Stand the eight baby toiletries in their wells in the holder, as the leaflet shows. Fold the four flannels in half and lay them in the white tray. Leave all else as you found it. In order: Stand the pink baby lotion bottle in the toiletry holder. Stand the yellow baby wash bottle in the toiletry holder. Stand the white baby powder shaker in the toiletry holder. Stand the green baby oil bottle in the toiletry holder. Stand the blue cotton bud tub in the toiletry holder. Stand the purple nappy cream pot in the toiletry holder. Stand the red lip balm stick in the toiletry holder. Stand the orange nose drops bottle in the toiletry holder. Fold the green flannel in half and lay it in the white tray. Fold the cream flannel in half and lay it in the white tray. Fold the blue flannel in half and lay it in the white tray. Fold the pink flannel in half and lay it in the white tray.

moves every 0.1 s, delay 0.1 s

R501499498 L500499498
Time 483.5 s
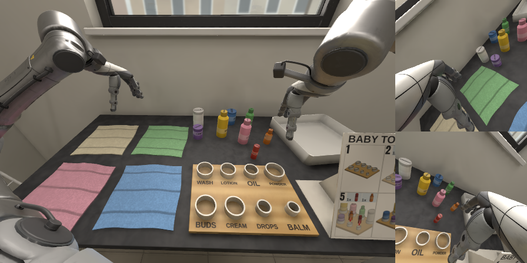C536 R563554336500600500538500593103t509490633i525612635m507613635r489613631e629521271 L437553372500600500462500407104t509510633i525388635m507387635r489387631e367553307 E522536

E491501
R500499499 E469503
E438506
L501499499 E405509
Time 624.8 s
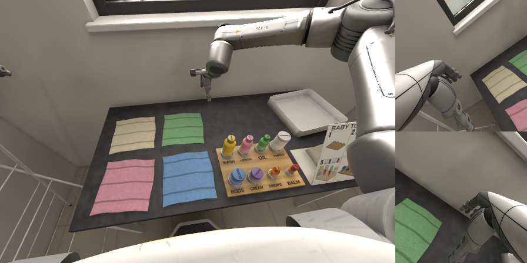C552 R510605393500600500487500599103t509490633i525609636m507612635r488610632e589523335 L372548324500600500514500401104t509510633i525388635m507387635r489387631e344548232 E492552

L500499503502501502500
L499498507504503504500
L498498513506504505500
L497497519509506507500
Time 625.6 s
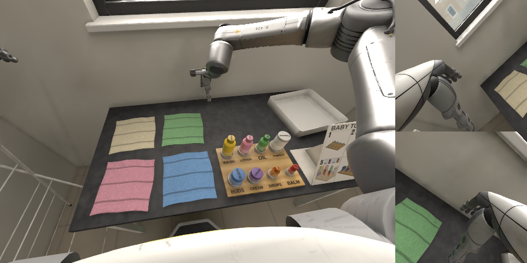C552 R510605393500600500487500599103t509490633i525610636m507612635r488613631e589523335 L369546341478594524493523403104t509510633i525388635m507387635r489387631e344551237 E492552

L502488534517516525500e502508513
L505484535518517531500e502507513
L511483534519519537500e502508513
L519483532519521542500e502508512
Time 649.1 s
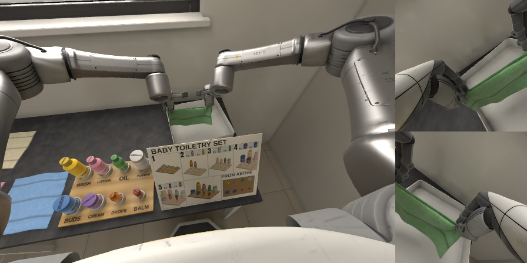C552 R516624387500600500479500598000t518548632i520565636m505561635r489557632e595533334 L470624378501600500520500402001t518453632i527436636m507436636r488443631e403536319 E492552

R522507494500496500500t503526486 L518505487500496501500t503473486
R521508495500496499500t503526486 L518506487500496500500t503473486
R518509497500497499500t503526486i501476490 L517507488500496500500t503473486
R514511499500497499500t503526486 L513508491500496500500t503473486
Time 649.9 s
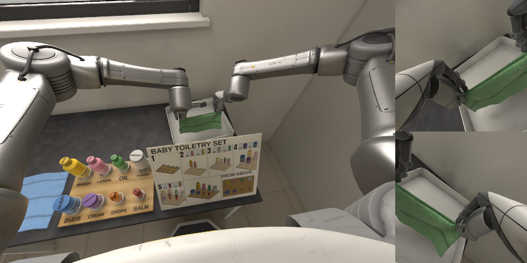C552 R526634388500600500472500596000t518548632i523565636m506562635r489557632e601538331 L481633374500600500528500404001t518453632i527436636m507436636r488443631e414543323 E492552

R497519507t503526486 L496520507t503473486
R497517508t503526486 L496520508t503473486
R497515511t503526486 L494518511t503473486
R496513514t503526486 L493515514t503473486
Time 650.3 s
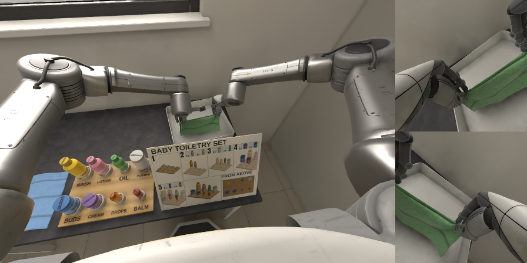C552 R525641391500600500472500596000t518548632i523565636m506562635r489557632e597544333 L481641377500600500528500404001t518453632i527436636m507436636r488443631e416549323 E492552

R495511516t503526486 L493512516t503473486
R495509516t503526486 L493510517t503473486
R496507514t503526486 L493508515t503473486
R496505510t503526486 L494506511t503473486
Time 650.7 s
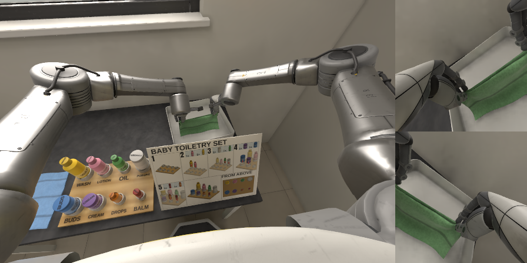C552 R523647399500600499472500596000t518548632i523565636m506562635r489557632e592548335 L478647385500600500528500404001t518453632i527436636m507436636r488443631e418553323 E492552

R498503507t503526486 L496503507t503473486
R499502504t503526486 L497501504t503473486
Rt503526486 Lt503473486
Rt503526486 Lt503473486
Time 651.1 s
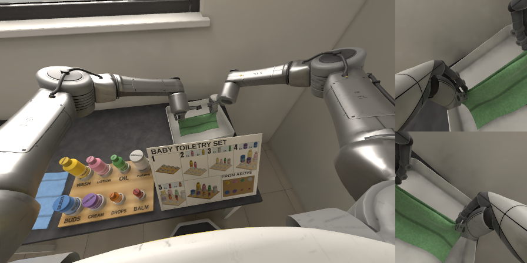C552 R522648401500600500472500596000t518548632i523565636m506562635r489557632e590549336 L477648388500600500528500404001t518453632i527436636m507436636r488443631e419554323 E492552

Rt503526486 Lt503473486
Rt503526486 Lt503473486
R500500499t503526486 L498500500t503473486
R500502501t503526486 L497501501t503473486
R499504504t503526486 L497503504t503473486
R498505506t503526486e490506503 L496505507t503473486
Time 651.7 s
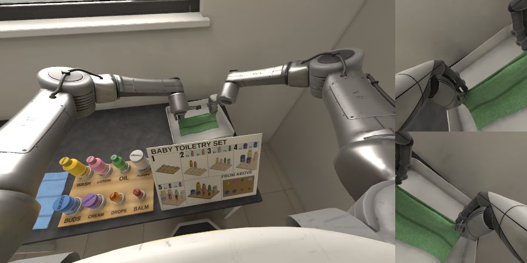C552 R522649403500600500472500596000t518548632i523565636m506562635r489557632e589550336 L477649389500600500528500404001t518453632i527436636m507436636r488443631e419555323 E492552

R497507508t503526486e487508504 L495507509t503473486
R496509511t503526486e485512504 L494508510t503473486
R497510512t503526486 L493509512t503473486
R497510512t503526486 L494509513t503473486
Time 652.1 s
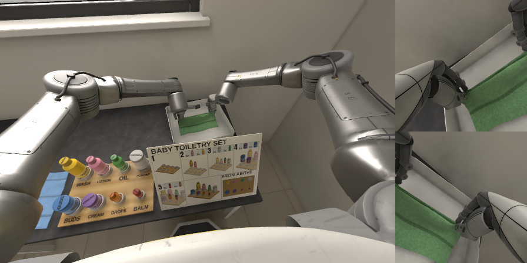C552 R520652408500600500472500596000t518548632i523565636m506562635r489557632e584553338 L475652394500600500528500404001t518453632i527436636m507436636r488443631e421558323 E492552

R497510512t503526486 L494509512t503473486
R496509513t503526486 L493509512t503473486
R496509513t503526486 L493509512t503473486
R496509512t503526486 L493509513t503473486
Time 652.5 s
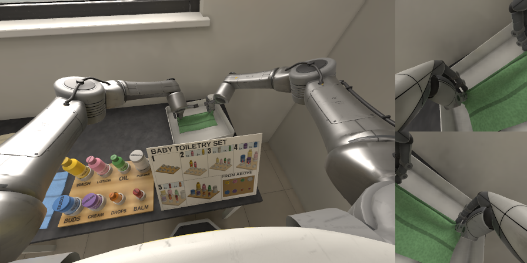C552 R519657414500600499472501596000t518548632i523565636m506562635r489557632e579559338 L473657400500600500528500404001t518453632i527436636m507436636r488443631e424563323 E492552

R496508513t503526486 L493508514t503473486
R497508513t503526486 L494508513t503473486
R497508512t503526486 L494508512t503473486
R497506511t503526486 L495506511t503473486
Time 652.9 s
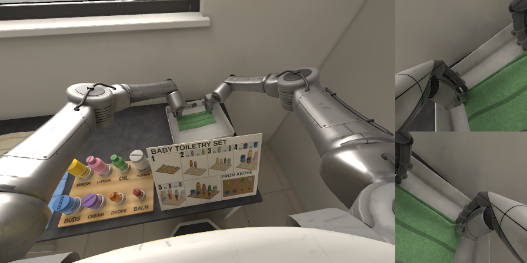C552 R517660419500600499472501596000t518548632i523565636m506562635r489557632e573566338 L472660406500600500528500404001t518453632i527436636m507436636r488443631e429567323 E492552

R498505508t503526486 L495504508t503473486
R499503504t503526486 L496503504t503473486
R499501501t503526486 L496501502t503473486
R500501499t503526486 Lt503473486
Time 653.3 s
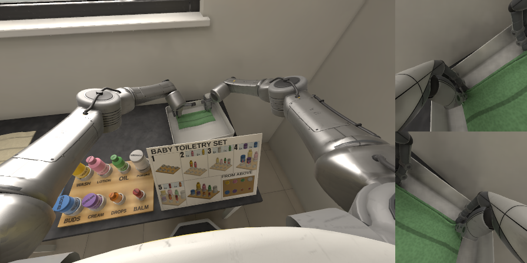C552 R516662423500600500472500596000t518548632i523565636m506562635r489557632e570570338 L471662409500600500528500404001t518453632i527436636m507436636r488443631e432570322 E492552

Rt503526486 L497500499500500500500t503473486
Rt503526486 Lt503473486
Rt503526486 Lt503473486
Rt503526487m500491496 Lt503473486
